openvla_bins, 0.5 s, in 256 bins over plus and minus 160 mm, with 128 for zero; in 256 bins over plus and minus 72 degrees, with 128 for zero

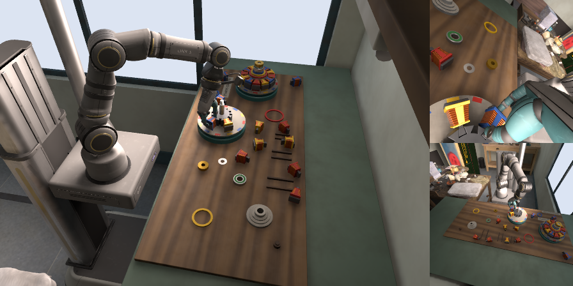R -13 -75 1056, 18 57 80, -61 70 -36, 17, tips 13 19 105, 12 58 105, 5 38 53. Base. Camera 765, 0 -72 -69

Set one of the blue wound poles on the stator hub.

131 120 117 128 128 128 65 127 115 131 126 140 131 128 128 128 128 128 128
